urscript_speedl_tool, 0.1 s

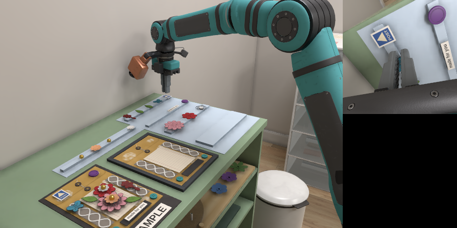R -29 448 1202, 0 100 -1, 68 0 -73, 6. Camera 494, -1 42 91, 100 2 0

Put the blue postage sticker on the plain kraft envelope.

speedl(in_tool([0.040, -0.030, 0.016, 0.01, 0.03, -0.41]), a=5)
rq_move(237)
